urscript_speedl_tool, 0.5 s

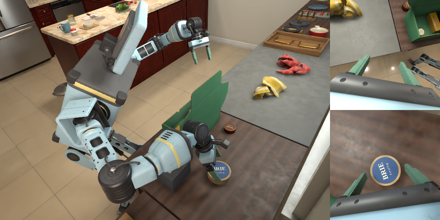R 137 742 524, 40 91 -9, -20 -1 -98, 106. L 164 608 1170, 19 88 -43, -91 0 -41, 82. Base. Camera 803, -6 64 77, 99 10 0

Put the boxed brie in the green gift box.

speedl(in_tool([-0.010, 0.001, 0.056, 0.00, 0.00, 0.00]), a=5) # right
rq_move(9) # right
speedl(in_tool([0.000, 0.000, 0.000, 0.00, 0.00, 0.00]), a=5) # left
rq_move(65) # left
set_base([0.000, 0.000, 0.000])
